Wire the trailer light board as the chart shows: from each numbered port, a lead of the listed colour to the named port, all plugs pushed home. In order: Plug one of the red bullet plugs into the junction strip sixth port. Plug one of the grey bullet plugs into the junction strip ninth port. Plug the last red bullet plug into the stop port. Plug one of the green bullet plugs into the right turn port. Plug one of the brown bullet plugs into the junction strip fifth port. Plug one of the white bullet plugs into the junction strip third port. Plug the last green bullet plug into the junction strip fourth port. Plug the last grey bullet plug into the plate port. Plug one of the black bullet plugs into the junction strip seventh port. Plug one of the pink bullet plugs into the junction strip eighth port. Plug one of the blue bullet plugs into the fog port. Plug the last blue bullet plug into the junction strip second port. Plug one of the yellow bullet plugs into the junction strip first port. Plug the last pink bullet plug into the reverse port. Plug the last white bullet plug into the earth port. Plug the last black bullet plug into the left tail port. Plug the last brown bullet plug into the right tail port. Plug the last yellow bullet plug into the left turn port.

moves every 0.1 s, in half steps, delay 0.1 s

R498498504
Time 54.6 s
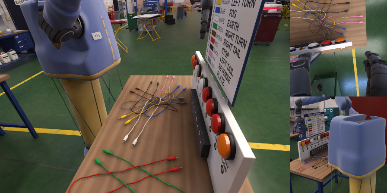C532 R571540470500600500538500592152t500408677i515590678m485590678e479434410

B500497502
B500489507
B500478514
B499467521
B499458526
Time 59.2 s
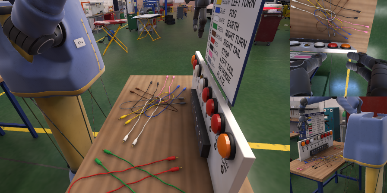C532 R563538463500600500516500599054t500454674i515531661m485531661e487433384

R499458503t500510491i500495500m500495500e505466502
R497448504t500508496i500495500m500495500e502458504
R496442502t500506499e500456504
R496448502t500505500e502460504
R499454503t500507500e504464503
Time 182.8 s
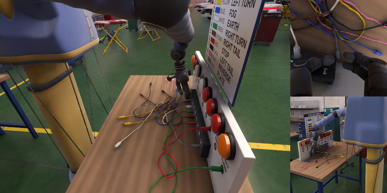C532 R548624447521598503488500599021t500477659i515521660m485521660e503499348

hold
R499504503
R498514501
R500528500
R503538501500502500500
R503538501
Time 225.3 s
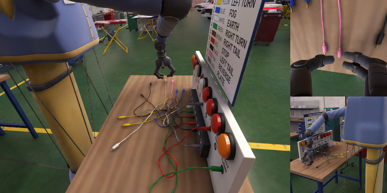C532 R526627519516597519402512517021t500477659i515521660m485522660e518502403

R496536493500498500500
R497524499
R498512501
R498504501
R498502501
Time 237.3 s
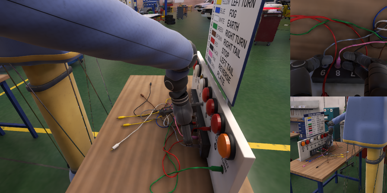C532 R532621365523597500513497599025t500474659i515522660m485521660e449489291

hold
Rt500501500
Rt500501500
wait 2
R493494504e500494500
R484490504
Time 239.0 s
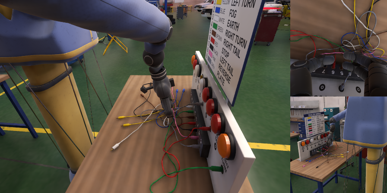C532 R516606393522597506497495600022t500477658i515521660m485521660e456484295

R541508623503480501500e594516574
R544510624504480500500e587518578
R547510622504480500500
R547512622503480501500
R547514622503480501500e572524588
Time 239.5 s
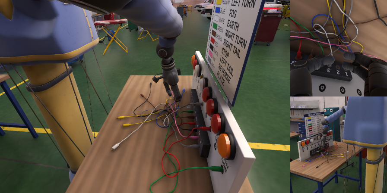C532 R529610428519597513476492597022t500477658i515521660m485521660e487490323

R547514622504480500500e566520589
R549516621504480500500e561522592
R545518619503482501500e556528597
R545522619503484501500e552526597
R544526617504486498500e547528600
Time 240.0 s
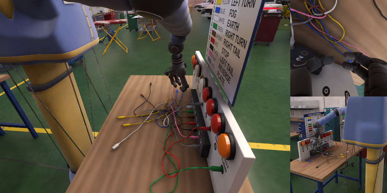C532 R541614457515597518461489592022t500477658i515521660m485521660e501494344

R538532597502492499500
R528532574
R515526542501500497500
R505516518
R499508503
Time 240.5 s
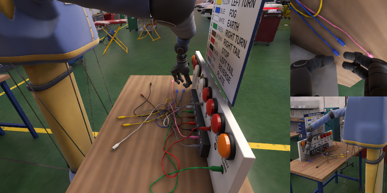C532 R551623480513597520455488589021t500477658i515521660m485521660e510501366

hold
hold
hold
R498506501t500496500i500504500m500504500
R499514498
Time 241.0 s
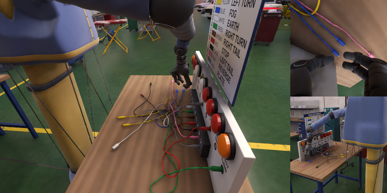C532 R551624480514597520455488589021t500477658i515521660m485521660e510502366

R497528495
R499536494500502500500
R499538494e494524501
R499532498e496516500
R498520501
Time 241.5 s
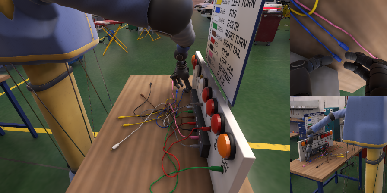C532 R551632479514597520456488589029t500473659i515525660m485525660e509507366

R498510501
R498502501
R498504501
Rt500499501
hold
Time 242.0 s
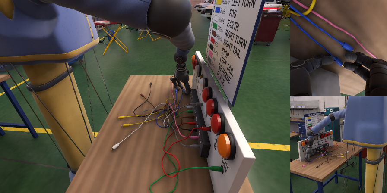C532 R551635478514597520456488589028t500474657i515525660m485525660e509508366

R497502504t500498502
hold
Rt500503502i500496500m500496500
Rm500495500
Rt500504501i500495500m500495500
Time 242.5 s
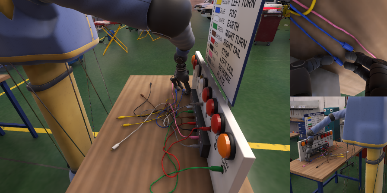C532 R551635478514597520456488589028t500474657i515525660m485524660e509508366

Ri500495500m500495500
Rt500502501m500495500
Rt500502501i500496500m500495500
Rt500497501i500496501m500501500
Ri500496501m500501500
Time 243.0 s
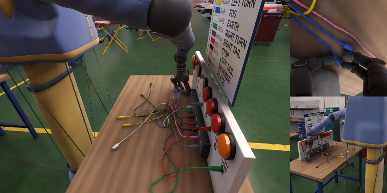C532 R551635478514597520456488589017t500479658i515518659m485518661e509508366

Ri500496501
Ri500496501
Ri500495501
hold
Ri500495501
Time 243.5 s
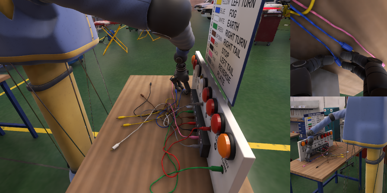C532 R551635479514597520456488589016t500477658i515512660m485519660e509508367

Ri500496501
Rt500503500i500499500m500498499
Rt500506499i500499499m500495498
Rt500509497i500497498m500493497
Ri500496498
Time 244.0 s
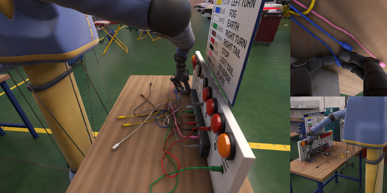C532 R551635479514597520456488589009t500480657i515508658m485516660e509508366

R498498501t500505498i500496499m500495498
R498492501t500505499
R498484501t500504499i500497500
R499476503t500503499m500496499
R499470503t500503499m500496499
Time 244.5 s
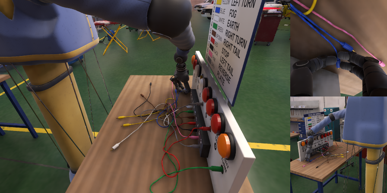C532 R551634478514597520456488589004t500484657i515506658m485514659e509508366

R498468501m500496499
R498466501t500504499i500497500m500496499
R499470503t500505498m500496499
R497476504t500504498
R497486504t500505497i500496498m500495498
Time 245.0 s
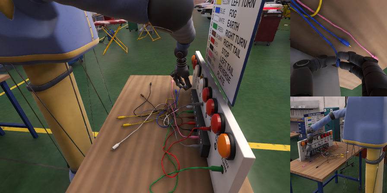C532 R551626478514597520456488589003t500483658i515505659m485513660e509503364

hold
hold
Rt500506497
R498498501
hold
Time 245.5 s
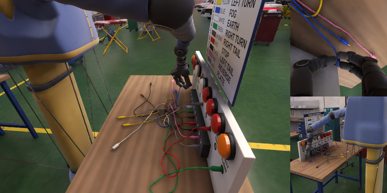C532 R551625479514597520456488589003t500483659i515505659m485513660e509503364

R496490497
R494476492
R481458469500502500500e491470462
R465446439500506500500e478464433
R453444412499512498500m500494498e464466411
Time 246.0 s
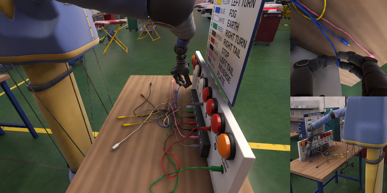C532 R549620475514597520457488589003t500483659i515505659m485513660e508499360

R447450397498520496500t500507497i500496498e454468402
R446458391496526497500t500508496i500495498m500493497e450468402
R448462390495528496500
R450466389494528497500t500509495i500494497
R453470387494528497500m500492497e438478413
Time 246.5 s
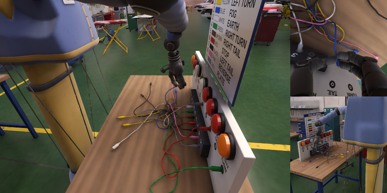C532 R536608448521596515473491596002t500484659i515505660m485512660e496490335

R456474383495528498500e432472411
R459476381495528498500e428476416
R465480378494528497500e424480421
R471482377494528497500e419480421
R481486376494528497500t500508496i500495498m500493497e418480426
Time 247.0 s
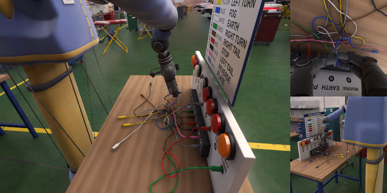C532 R525601413528596504501495600002t500484660i515504660m485512661e473483308

R493494377493526499500t500509495i500494497m500492496e420490436
R516502385493524499500t500508495i500495497m500493496e433494447
R540510401495518498500t500507496i500495498m500494497e451500467
R553514429497512499500t500508496e472502481
R551514459497506499500
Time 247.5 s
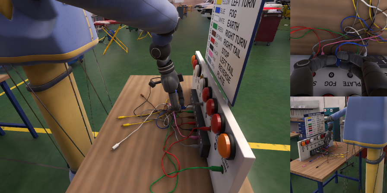C532 R529602382529595494521499598002t500483660i515504660m485512661e459481297

R537510485t500509495i500494497m500493497
R521504498t500508495i500495497
R508500502
R501498502
hold
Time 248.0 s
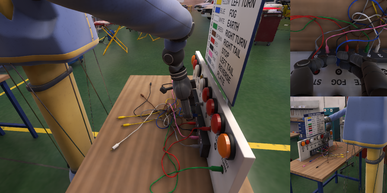C532 R536604378529595493523500597002t500484660i515504661m485512661e460482298

hold
hold
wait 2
R504496503498500496500
R510496502499502494500
R514494501
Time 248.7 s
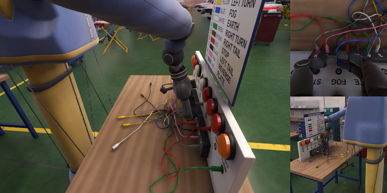C532 R537604378530595493523500597002t500484660i515504661m485512661e460482298

R514494501
R514494501499500498500
R510498502
R507500501
R507500501
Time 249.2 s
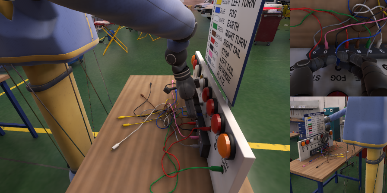C532 R541604378532594492524500597002t500484660i515504661m485512661e461482298

R507498501
R505498502
R504498503
hold
Rt500509494i500494496m500493496
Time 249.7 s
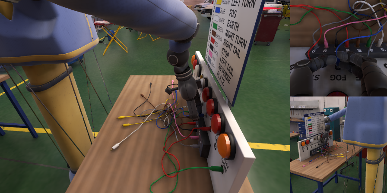C532 R542604377532594492524500597002t500483660i515504661m485511661e461483299

Rt500510494i500493496m500492496
Rt500512493i500492495m500491495
R501496502t500518488i500487492m500486492
Rt500522485i500484489m500482490
hold
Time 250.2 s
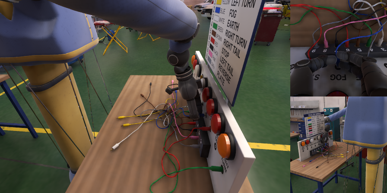C532 R543604377532594492524500597001t500483660i515503660m485511660e461483299

R502496504t500523484
R504496503i500485490m500482490
R504498503
R505498502
R510498502
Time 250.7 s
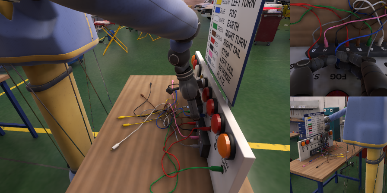C532 R543604377532594492524500597001t500484661i515502660m485511660e462483299

R514498501
R516498500
R520498499
R520498499e504496503
R520498499
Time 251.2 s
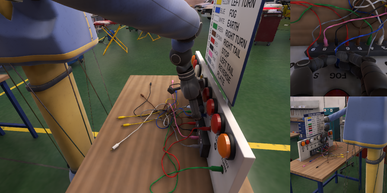C532 R544604377532594492524500597000t500484661i515502660m485511660e462483299

hold
R515498499t500517488i500493493m500489493
R511498499t500504496i500508499m500501498
R507498501t500495499i500518500m500509500
Rt500493500i500517501m500510501
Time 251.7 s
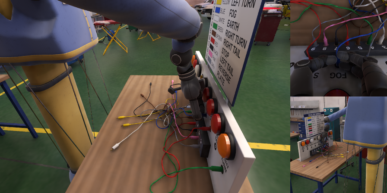C532 R545604377532594492525500597003t500484659i515507659m485513659e463482300

R497496504t500492500i500514501m500510501
R494492506t500496499i500505501m500508501
R488488507t500499499m500506501
R483484507t500501500
R480480506
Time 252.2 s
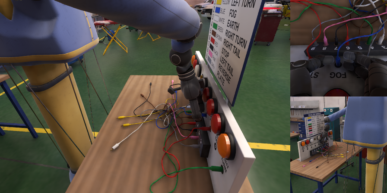C532 R544603377533594492524500597023t500477658i515522660m485523660e462482299

R480482504m500499500
R484486504m500497500
R488490504
R495492503
hold
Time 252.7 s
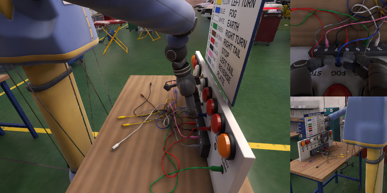C532 R540600377532594492524500597022t500477659i515521660m485522660e460481298

hold
hold
R494496506
R490494510
R483492527
R479494550500496500500e522498516
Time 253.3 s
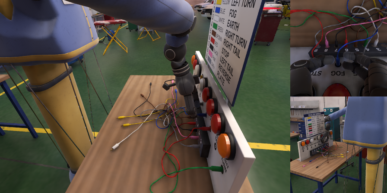C532 R539600379532594492524500597021t500477659i515521660m485521660e460480298

R480498581499482503500e538502525
R486502605499468503500e548510540
R492506620500452504500e548516540
R495510623500440504500e546514539
R500512623500436504500e549514544
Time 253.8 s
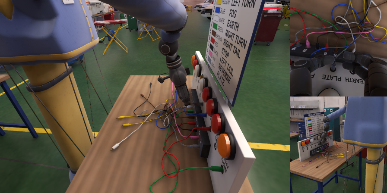C532 R536601403531595501496500600021t500477659i515521660m485521660e472481307

R501514622500434504500e551514550
R504516622498434505500
R507518623498434505500
R509520622498434505500e561518576
R508522621499436503500e561512585
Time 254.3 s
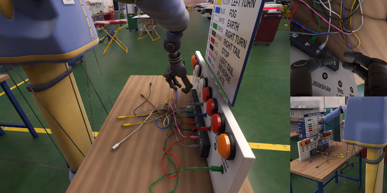C532 R537606436521597515440500580021t500477659i515521660m485521660e488485324

R509524620498436501500e561508590
R509528620496436502500
R511534619496440502500
R510540612496448502500
R507544589498466501500
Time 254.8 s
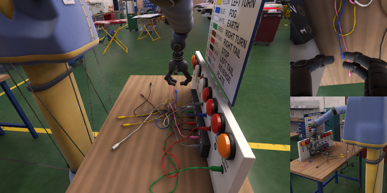C532 R540615467508598521406500534021t500477659i515521660m485521660e506488351

R504542563500484500500
R501530531e509522534
R499518512
R497506504
hold
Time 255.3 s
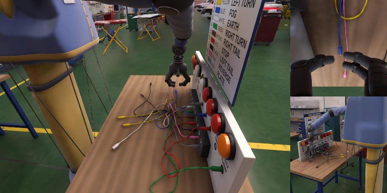C532 R541624478504598521403499523021t500477659i515521660m485521660e511494366

R499498503
hold
hold
hold
R500502496498498501500
R503510489497494504500
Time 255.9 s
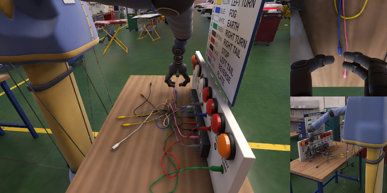C532 R541624478504598521403499523021t500477659i515521660m485521660e511494366

R503526485493484508500
R499540485489476513500
R494542492491482509500
R487534498496492505500
R484522500
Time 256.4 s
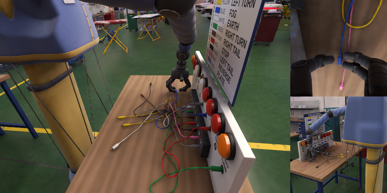C532 R541633475495599515401493510021t500477659i515521660m485521660e513496371

R489508501
R495502503
R497502504
hold
hold
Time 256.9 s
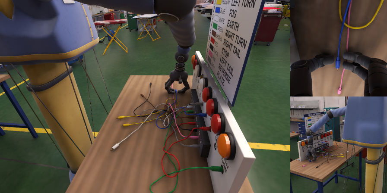C532 R539635475494599515401493510021t500477659i515520659m485521660e513498372

Rt500504500i500496501m500495500
hold
Rt500504500m500495500
Rt500504500i500501501m500495500
R501502502i500502500m500495500
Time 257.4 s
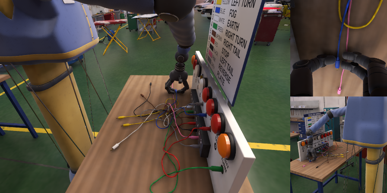C532 R539635475494599515401493510013t500482659i515519660m485516660e513498372

Rt500503500m500495500
Rt500504500m500495500
Rt500500499i500499500m500498499
Rt500502498i500497500m500497498
hold
